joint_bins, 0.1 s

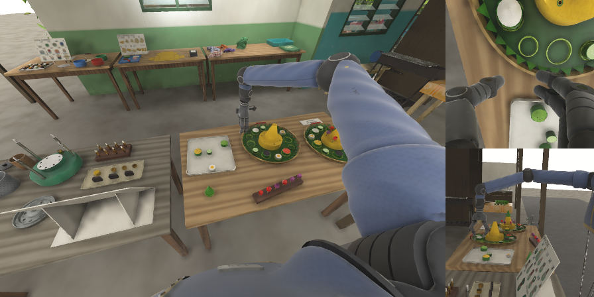R joints 94 33 -114 68 -72 11 -50, 936 -350 875, 0 0 -100, -100 9 0, 54, tips 0 -39 176, 15 38 178, -15 38 178. Torso joints 729. Base. Camera 133 -22 1547, 68 -16 -72, -23 -97 0

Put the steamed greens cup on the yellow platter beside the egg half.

125 126 130 134 130 124 136 91 128 128 128 128 128 128 128 128 128 139 128 128 128
